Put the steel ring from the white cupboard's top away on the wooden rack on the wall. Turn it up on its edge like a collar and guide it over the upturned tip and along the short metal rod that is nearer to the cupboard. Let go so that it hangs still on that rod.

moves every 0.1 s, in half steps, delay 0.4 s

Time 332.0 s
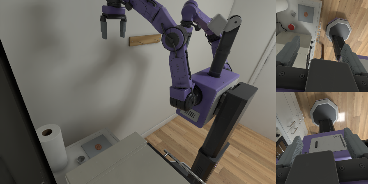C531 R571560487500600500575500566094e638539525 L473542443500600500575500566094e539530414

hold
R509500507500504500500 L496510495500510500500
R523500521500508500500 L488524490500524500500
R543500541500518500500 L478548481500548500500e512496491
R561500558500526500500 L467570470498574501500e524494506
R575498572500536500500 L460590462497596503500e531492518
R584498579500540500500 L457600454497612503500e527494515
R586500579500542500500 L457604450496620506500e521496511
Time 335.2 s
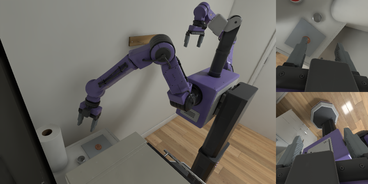C531 R598560513500600500596500528094e668546535 L445645392475596486410483541063e523537394

L480618471e434578501
L483598479
L486574486
L493548492
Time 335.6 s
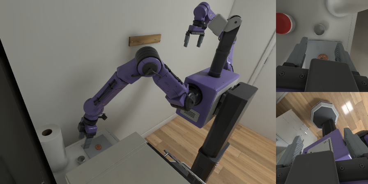C531 R598560513500600500596500528094e668546535 L442667386474595485446498584063e512548388

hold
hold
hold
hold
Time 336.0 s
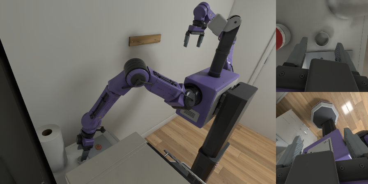C531 R598560513500600500596500528094e668546535 L439684382474595485451500587063e501562388

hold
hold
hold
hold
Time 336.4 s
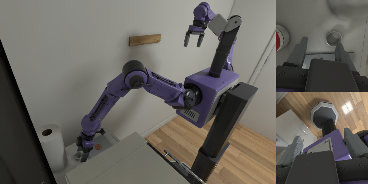C531 R598560513500600500596500528094e668546535 L439685382473595485451500587063e501563388

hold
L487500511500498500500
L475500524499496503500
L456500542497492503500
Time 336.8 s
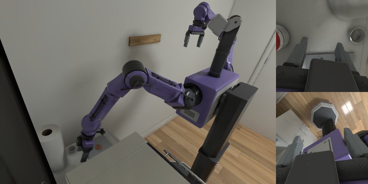C531 R598560513500600500596500528094e668546535 L439685382473595485451500587063e501563388

L446500555496490506500
L440498561496488506500e477528552
L444498560498488505500e479528553
L455498549498490505500e484524542
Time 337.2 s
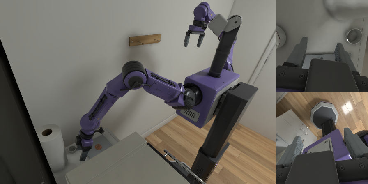C531 R598560513500600500596500528094e668546535 L436685384473595484450500586063e500563389

L469500535e489518528
L482500520e495510515
hold
hold
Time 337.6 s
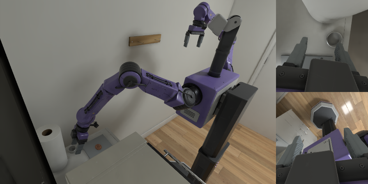C531 R598560513500600500596500528094e668546535 L426684395472594480443501582063e495569398

hold
L491510504
L481524507500498500500
L479536506
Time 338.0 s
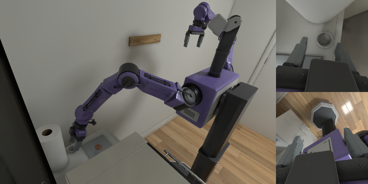C531 R598560513500600500596500528094e668546535 L424685397471593479442500582063e495570400

L484542502
L490538497
L494530496
L497516497
hold
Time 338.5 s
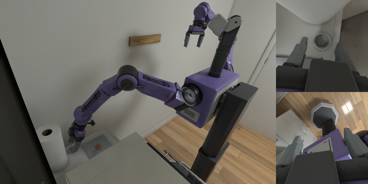C531 R598560513500600500596500528094e668546535 L421688398471593479442500581063e493576401

hold
hold
L500500500501500502460
L500500500500500500460
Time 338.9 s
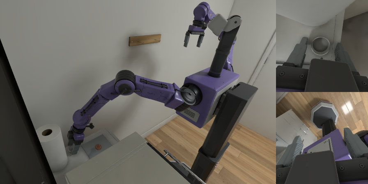C531 R598560513500600500596500528094e668546535 L420693397471593479442500581063e491580401

L500500500500500500460
L500500500500500500490
L500500500500500500490
L500500500500500500490
hold
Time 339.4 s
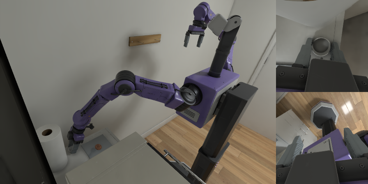C531 R598560513500600500596500528094e668546535 L420693397471593479442500581040e491580401

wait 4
L503500501e501504474
Le502508454
Le504516437
Le505522434
Le507528433
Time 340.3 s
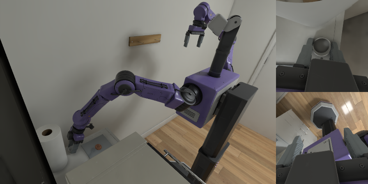C531 R598560513500600500596500528094e668546535 L420693397471593479442500581040e491580401

Le508530437
L498500501e510538436
Le512538442
Le515542443
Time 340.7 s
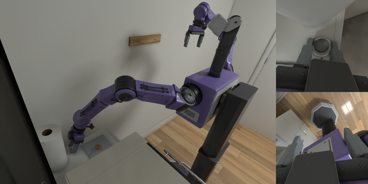C531 R598560513500600500596500528094e668546535 L420693398471593479442500581040e492582392

Le515542449
Le513544456
L503486501
L506468504502502499500
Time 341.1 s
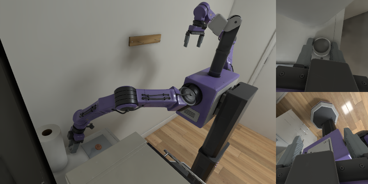C531 R598560513500600500596500528094e668546535 L420693398471593479442500581040e494589380

L516442513501504502500
L526424524499504503500
L541412540494508507500
L550406558491514510500e540564442
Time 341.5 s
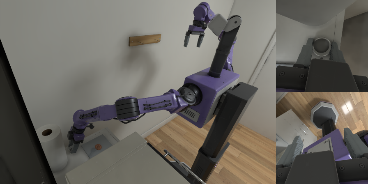C531 R598560513500600500596500528094e668546535 L420693398471593479442500581040e496594374

L557406572490518514500e535562457
L561408577488520519500
R501500502 L565412580489522521500
L566416584488524524500
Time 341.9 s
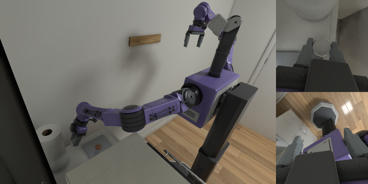C531 R598560513500600500596500528094e668546535 L426678404467592479446499584040e503601362

L568420588488528524500
L569422591488528526500
L570426593490530525500
L568426594491530527500
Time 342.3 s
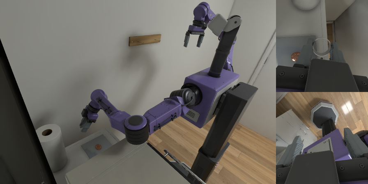C531 R598560513500600500596500528094e668546535 L434665415456587479455499589040e506607358

L568428594492532529500
L569428596494532530500
L569428598495534532500
L569430598497534531500
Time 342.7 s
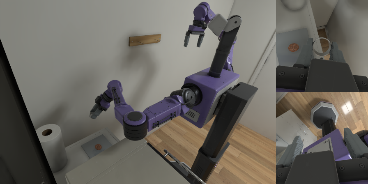C531 R598560513500600500596500528094e668546535 L446651430440578482471499596040e504603360

L569430598497534531500
L569430598499534532500
L569430598501534532500
L569432598503534531500
